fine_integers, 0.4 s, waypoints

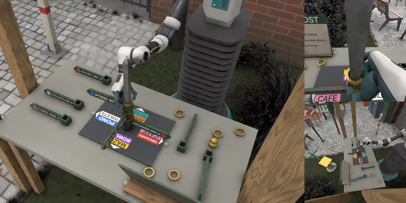R 710 -201 182, 18 53 -83, 94 -35 -2, 39, tips 15 10 114, 15 84 115, 6 44 73, -10 40 63, -21 39 59. Base. Camera 1508 256 1187, -63 -27 -73, -43 90 4
71021,-20122,18219,-22305,-15414,-6698,3859,1546,1005,11391,1482,8366,11528,602,4363,7342,-968,4000,6327,-2122,3902,5859,0,0,0

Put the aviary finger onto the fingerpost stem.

68209,-24456,21799,-22246,-16007,-6303,3876,1504,1006,11382,1508,8383,11549,604,4322,7471,-968,3998,6562,-2088,3895,5891,3,2,-2
